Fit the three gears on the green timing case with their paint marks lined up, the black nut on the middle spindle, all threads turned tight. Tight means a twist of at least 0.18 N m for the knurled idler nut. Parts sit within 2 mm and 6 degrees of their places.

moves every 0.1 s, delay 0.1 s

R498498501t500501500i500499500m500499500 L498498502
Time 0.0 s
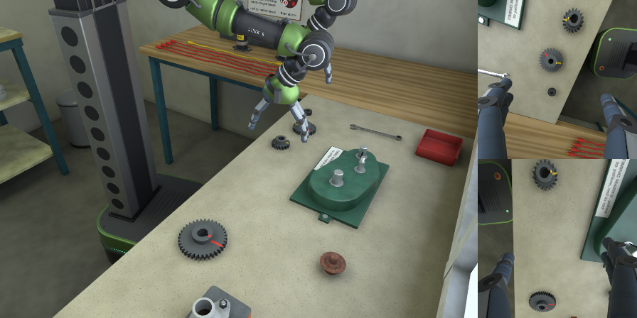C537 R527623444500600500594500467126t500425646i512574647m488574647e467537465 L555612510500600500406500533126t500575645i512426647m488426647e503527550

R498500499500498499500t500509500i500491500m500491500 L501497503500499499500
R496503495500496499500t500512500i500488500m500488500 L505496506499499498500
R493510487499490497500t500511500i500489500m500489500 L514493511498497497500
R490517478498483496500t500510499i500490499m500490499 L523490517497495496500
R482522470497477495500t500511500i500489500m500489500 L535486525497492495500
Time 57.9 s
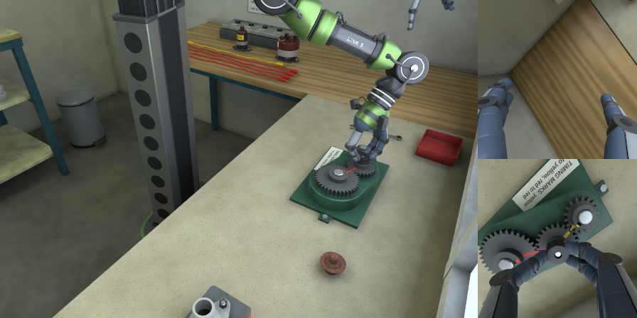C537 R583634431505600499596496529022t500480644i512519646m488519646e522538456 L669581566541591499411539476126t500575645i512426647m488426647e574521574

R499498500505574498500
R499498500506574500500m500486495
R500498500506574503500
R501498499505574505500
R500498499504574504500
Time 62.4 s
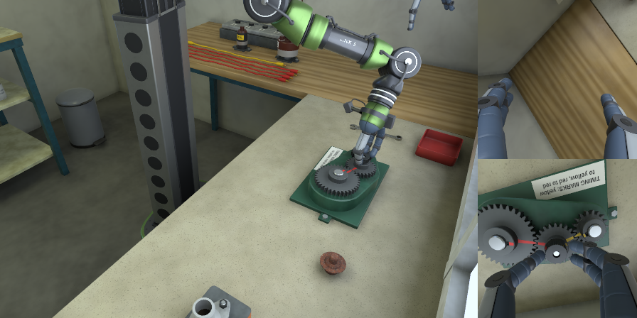C537 R584634431501600501559499581036t500473645i512526646m488527647e516544460 L669581566541591499411539476126t500575645i512426647m488426647e574521574

R497499499498461500500
R498499499t500505500i500496500
Rt500505500i500496500m500495500
R499500500500509500500t500499500i500496501
R499500501501532500500t500501499i500501500m500499499
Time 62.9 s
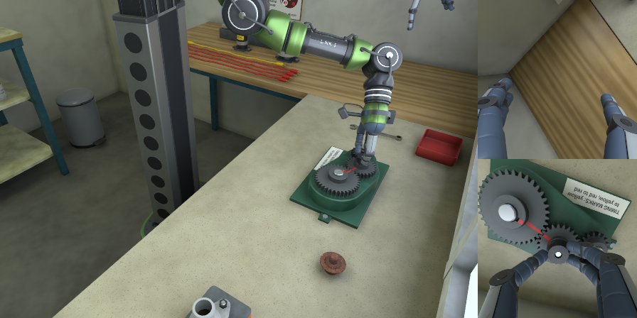C537 R583634431500600500519500598026t500478646i512521646m488521647e505552463 L669581566541591499411539476126t500575645i512426647m488426647e575521574

R499500501501554499500t500509496i500495498m500493497
R498499500500568499500t500520493i500489496m500487495
R497498500500572499500t500526489i500483494m500481493
R497497501501573496500t500526489i500483494
R497497501501573494500
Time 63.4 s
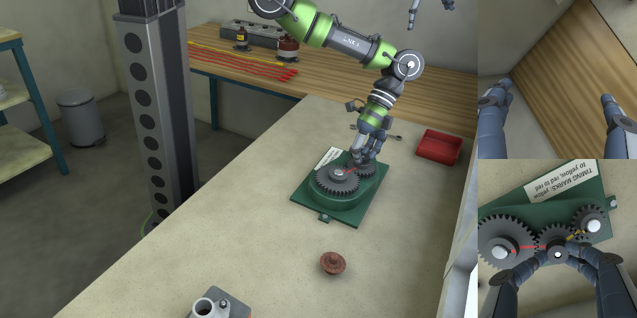C537 R583635431502600500585498553022t500479644i512519645m488518646e519541459 L669581566541591499411539476126t500575645i512426647m488426647e574521574

R497497501502573494500t500524489i500484494
R498497501504573496500t500523490
R499497501505573498500t500522491
R500497501506574500500
R500497500505574503500
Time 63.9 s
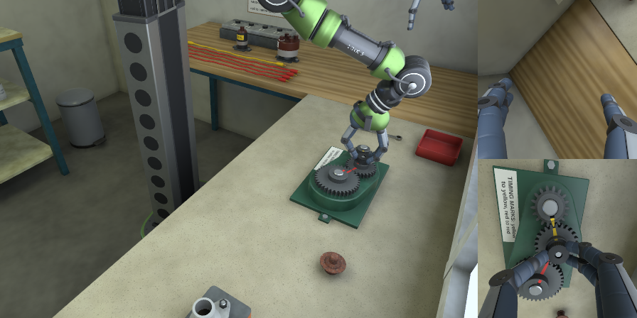C537 R583635431506600497587493451022t500480644i512519646m488518646e523535450 L669581566541591499411539476126t500575645i512426647m488426647e574521574

R501497500505574504500
R501498500504573503500
R500498500503573500500t500521491i500485494m500484493
R500498500502573499500
R499497500501574498500
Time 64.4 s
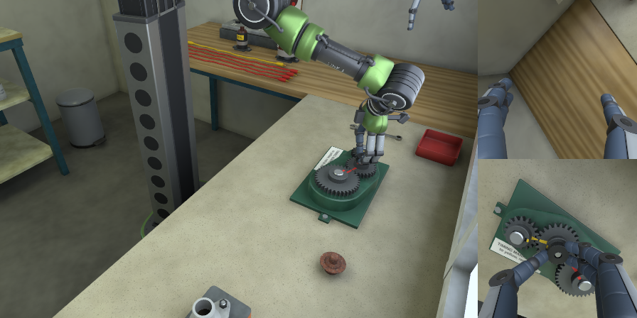C537 R583635431499600498499498400022t500480644i512519646m488518646e512543448 L669581566541591499411539476126t500575645i512426647m488426647e574521574

R500497499501574498500
R499498499500574498500
R499498499500574498500
R499497499500571498500
R499497499500565498500t500523490i500484494m500484494
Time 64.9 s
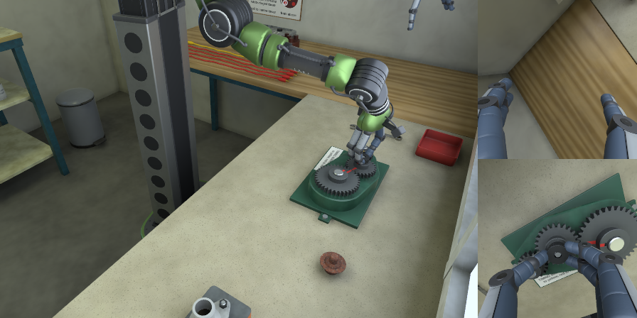C537 R583635431498600499411498454022t500479644i512519646m488517645e493556457 L669581566541591499411539476126t500575645i512426647m488426647e574521574

R499497499500558498500t500521492i500486495m500485495
R499497499499542497500t500510497i500494498m500493498
Rt500499500i500501500m500501500
R498498499499496499500t500498500i500502500m500502500
R498498499499472500500t500498500i500503500m500503500
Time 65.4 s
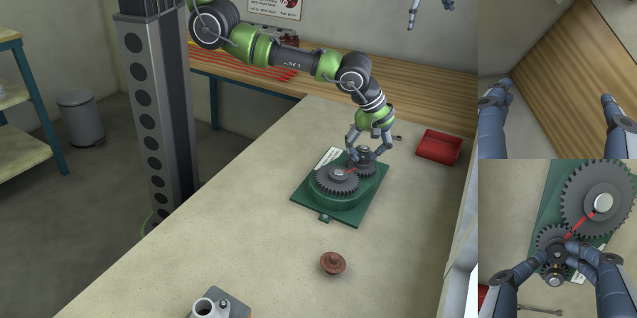C537 R583635431500600500401500517025t500477645i512520646m488519646e486560462 L669581566541591499411539476126t500575645i512426647m488426647e574521574

R499499499500455500500t500498500i500504500m500504500
R499499500500443500500
R499499500500435499500t500499499
R500498500500430499500
R500498500501428499500
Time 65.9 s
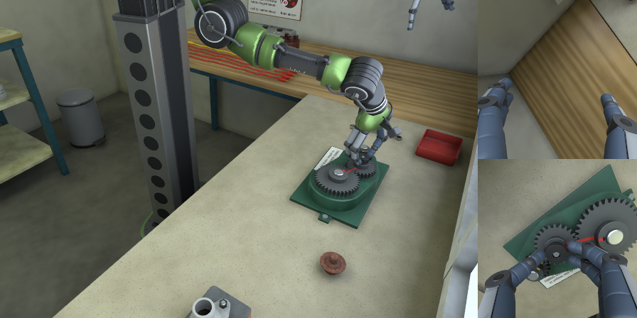C537 R583635431499600499410499456032t500474645i512524646m488522646e490557458 L669581566541591499411539476126t500575645i512426647m488426647e575521574

R500498500501427499500
R499498500501427500500i500501500m500502500
R499498500500427500500t500499501i500502500m500503500
R499498501500427500500
R498498501498427498500t500499501
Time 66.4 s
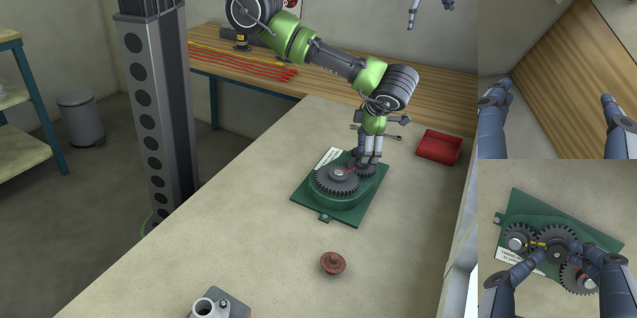C537 R583635431501600499506499400034t500474645i512525646m488525646e509546448 L669581566541591499411539476126t500575645i512426647m488426647e574521574

R496497502496427497500i500501501
R495497502495427496500
R496497502495428498500
R497497501496428500500
R498498500496428503500m500501501
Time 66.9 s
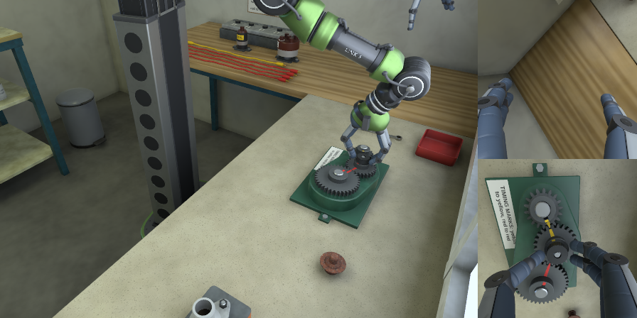C537 R583635431508600497590492458036t500473645i512526647m488526646e521537449 L669581566541591499411539476126t500575645i512426647m488426647e574521574

R498498500497427506500
R499498500498427508500
R498498500499427507500
R498498500499428504500
R497499500499428502500
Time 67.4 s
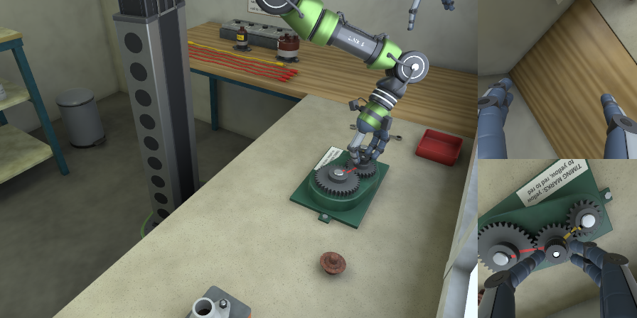C537 R584634431501600501580499560037t500473645i512526647m488527647e522538457 L669581566541591499411539476126t500575645i512426647m488426647e574521574

R497498500499432500500
R497498499498451500500
R497499499
hold
R499500499500498500500
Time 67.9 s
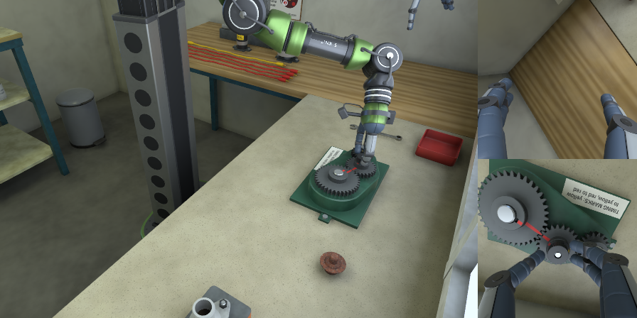C537 R583634431500600500520500598037t500473645i512526647m488527647e505551463 L668581566541591499411539476126t500575645i512426647m488426647e574521574

hold
hold
hold
hold
hold
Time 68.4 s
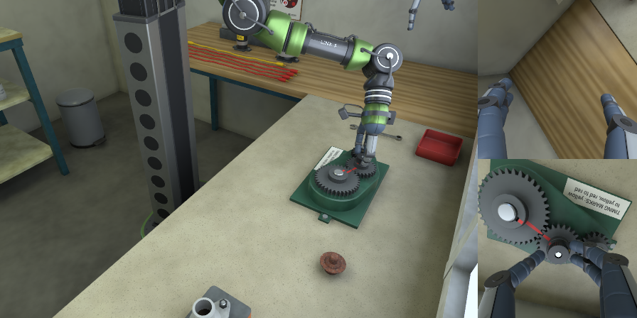C537 R583634431500600500518500598037t500473645i512526647m488527647e505552463 L669581566541591499411539476126t500575645i512426647m488426647e574521574

R498499501
hold
hold
hold
Rt500504501i500495500m500495500
R498499500500501499500t500510501i500494500m500494500
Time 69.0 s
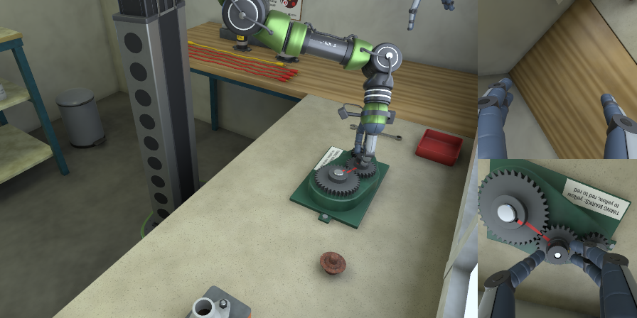C537 R583634431500600500518500598037t500473645i512526647m488527647e504552464 L669581566541591499411539476126t500575645i512426647m488426647e574521574

Rt500505500m500494500
R499500500500503500500t500506500i500494500m500494500
R499500500501521500500t500501499i500494500m500494500
R499500500501541500500t500512496i500493498m500492498
R499499500500557500500t500522491i500488495m500486494
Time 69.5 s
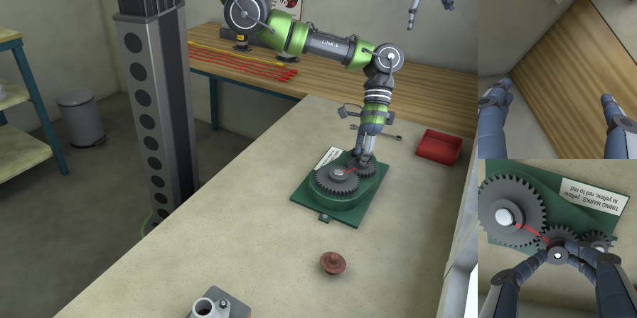C537 R583634431500600500531500595025t500478646i512519647m488520648e506551463 L669581566541591499411539476126t500575645i512426647m488426647e574521574

R498499500500563500500t500526488i500485493m500483492
R498498500500566498500t500524489i500486494m500484493
R497498500500566495500t500524489i500485494
R497498500501566494500t500526488i500483493m500481492
R498498500502566494500i500482493
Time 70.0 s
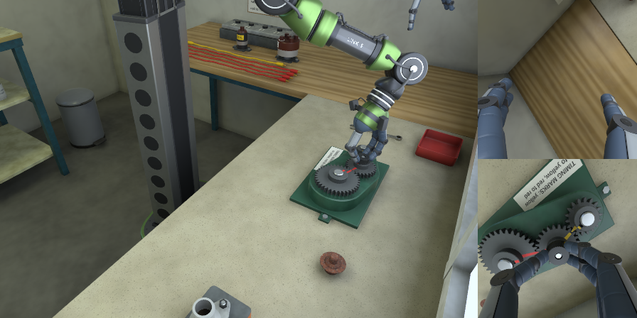C537 R583635431504600499595497533021t500481645i512518646m488520646e522539457 L669581566541591499411539476126t500575645i512426647m488426647e574521574

R498497500503566496500m500480492
R499497500504566497500m500479492
R499497499505566500500
R499498499505566502500
R499498499505566503500
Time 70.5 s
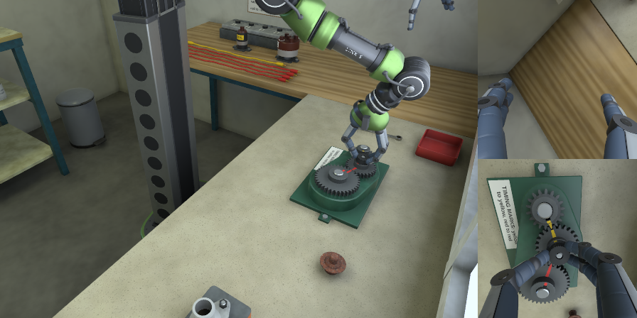C537 R583635432506600497580494441021t500481644i512519646m488520647e522536450 L669581566541591499411539476126t500575645i512426647m488426647e574521574

R499498499504567503500
R499498499503567502500
R498498499502564501500
R497498499502553500500
R497498499502540499500
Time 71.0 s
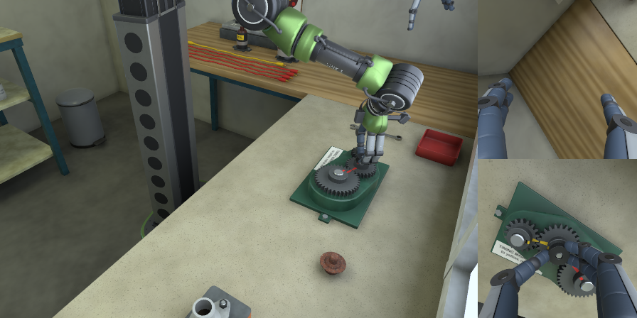C537 R583635432500600499498499400021t500481644i512519646m488520646e512544448 L669581566541591499411539476126t500575645i512426647m488426647e574521574

R497498499501531499500
R497498500500527499500
R496498500500526499500
R496498500500525499500
R496498500500525499500
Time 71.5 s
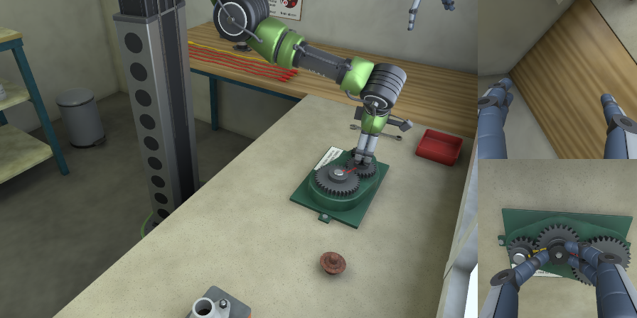C537 R584635431500600500454499411021t500481645i512519646m488520646e501551452 L669581566541591499411539476126t500575645i512426647m488426647e574521574

R496498500500525499500
R496498500500525499500
R496498500500525499500
R496498500500526499500
R496498500501525499500
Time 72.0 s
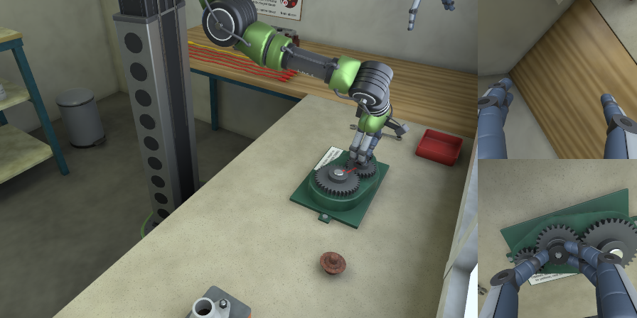C537 R584635431500600499426500433021t500480645i512518646m488519646e495555455 L669581566541591499411539476126t500575645i512426647m488426647e574522574

R496498501501520499500
R497498501500515500500
R498499500500496500500
hold
hold
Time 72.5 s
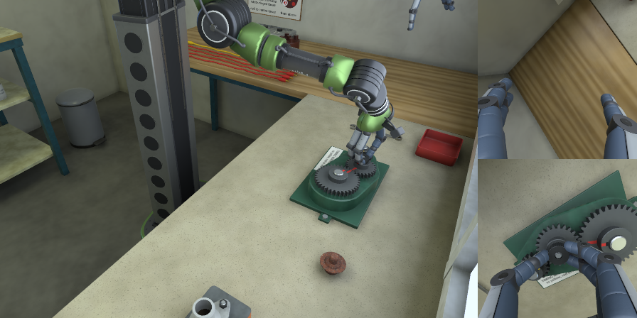C537 R584635431500600500416500446021t500480645i512518646m488519646e492557457 L669581566541591499411539476126t500575645i512426647m488426647e574521574

hold
hold
R498498500500504499500
R498498500500508499500t500519492i500486494m500485494
R498498500499510499500t500507498i500495498m500495498
R498498501499510499500t500499500i500501500m500501500
